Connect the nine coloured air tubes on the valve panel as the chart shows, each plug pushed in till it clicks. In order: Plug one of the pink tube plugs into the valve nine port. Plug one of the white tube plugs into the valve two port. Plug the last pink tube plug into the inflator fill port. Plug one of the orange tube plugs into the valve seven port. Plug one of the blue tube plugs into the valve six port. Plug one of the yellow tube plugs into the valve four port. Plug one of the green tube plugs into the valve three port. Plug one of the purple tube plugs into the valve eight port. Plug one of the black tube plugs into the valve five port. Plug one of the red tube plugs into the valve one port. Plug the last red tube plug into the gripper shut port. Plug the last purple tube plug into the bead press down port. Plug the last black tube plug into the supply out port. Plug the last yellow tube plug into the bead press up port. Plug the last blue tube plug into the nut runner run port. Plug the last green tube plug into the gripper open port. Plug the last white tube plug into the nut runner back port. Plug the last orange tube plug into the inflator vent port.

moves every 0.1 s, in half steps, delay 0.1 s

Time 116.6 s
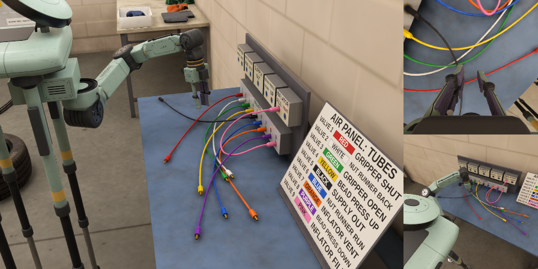C529 R490667616511599489425501434028e413638671

R457500428501556504500e519490491
R457500428500556503500e529504490
R454500428501558501500e533506488
R454498428501556501500e533498485
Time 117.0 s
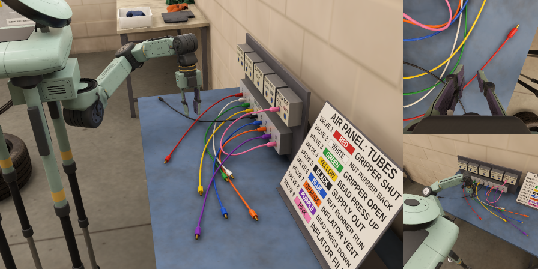C529 R480667600504599488404500471028e417635669

R455498429501554501500e523472481
R453502424501550501500e526470478
R447504415501544501500e540482473
R447512415500532500500e545490472
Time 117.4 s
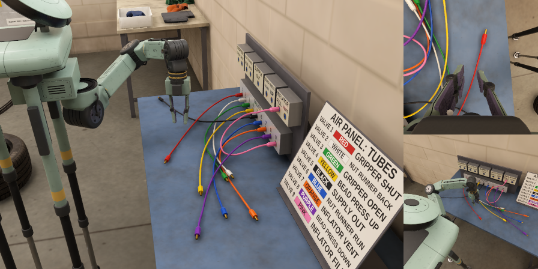C529 R469667584499599489400500510028e423631665

R450522418500522500500e543490470
R462534439e532496478
R481540468499502501500
R492530488
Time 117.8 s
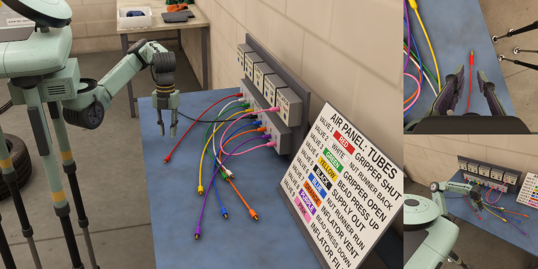C529 R460673569498600491403500524028e432629659

hold
R500502500
hold
hold
R501520499500502500500
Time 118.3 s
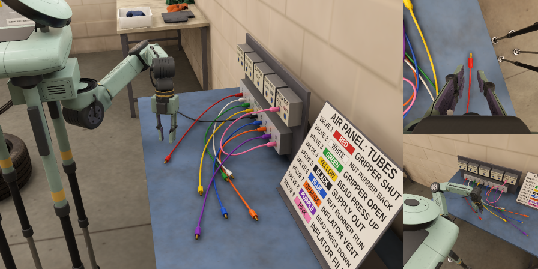C529 R459675568497599490403500524028e433630659

R501550499500504500500
R500568497500504500500e507530507
R501570499500504500500e504526507
R500556500
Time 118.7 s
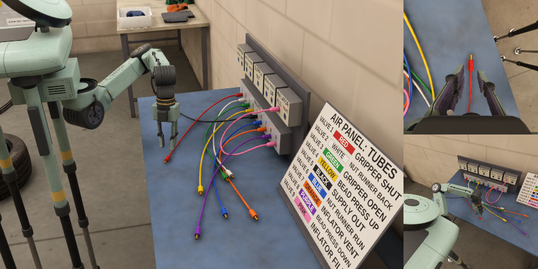C529 R460684568497599490403500526028e434635659

R500536500
R500520500
R500512500
hold
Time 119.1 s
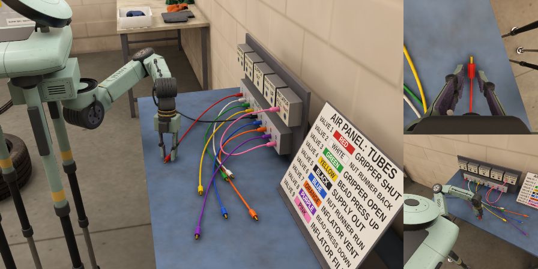C529 R460693568497599490404500527028e435639660

hold
R500504500500500500472
hold
hold
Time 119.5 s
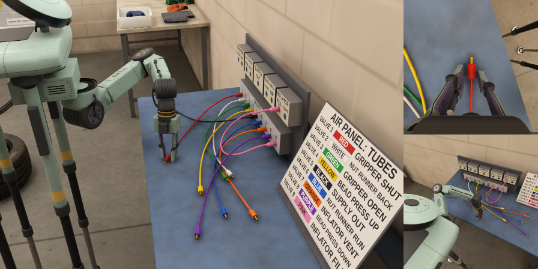C529 R460694568498599490404500527027e435639660

hold
hold
hold
hold
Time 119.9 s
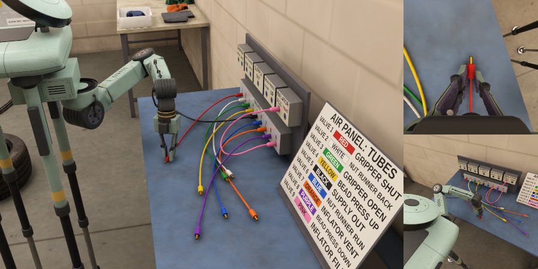C529 R460694568498599490404501527015e435639660

hold
hold
hold
R499478501
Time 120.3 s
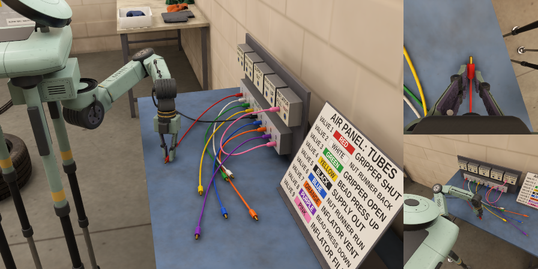C529 R460694568498599490404501527014e435639660

R500450506
R507422516500496500500e481468504
R513408529500492500500e471462508
R524408549499482501500e460468513
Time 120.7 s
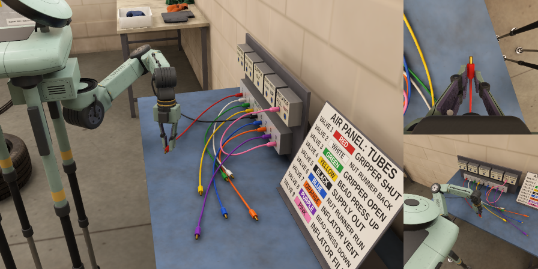C529 R461682570498599490403501525014e433635660

R532420566501472501500e451472518
R537440575501462501500e447476520
R539456576500454500500e447482520
R539468579500448500500e447482517
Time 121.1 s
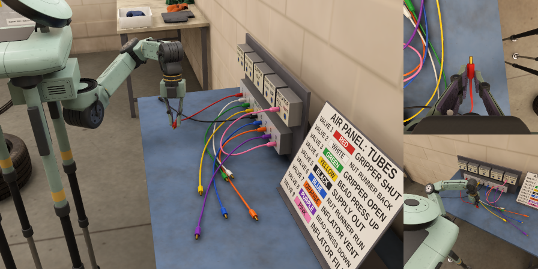C529 R468666584500599489400500502014e423629664

R537472577503448500500
R539474576503446500500
R537474575503446500500
R536474576501446499500e465474500
